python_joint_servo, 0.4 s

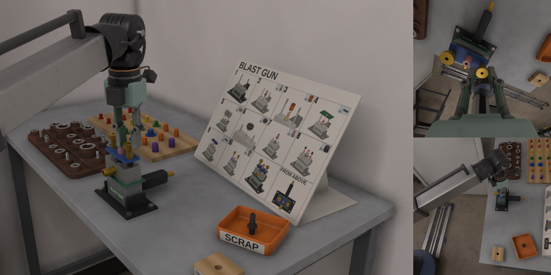R joints -30 99 247 247 0 -99 2, 866 469 162, 0 0 -100, 47 -88 0, 24. Torso joints 604. Camera 447 -315 522, 58 72 -37, 78 -63 1
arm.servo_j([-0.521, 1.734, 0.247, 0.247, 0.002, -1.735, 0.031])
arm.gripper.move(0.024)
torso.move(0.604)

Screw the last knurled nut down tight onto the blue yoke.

arm.servo_j([-0.521, 1.734, 0.247, 0.247, 0.001, -1.733, 1.102])
arm.gripper.move(0.000)
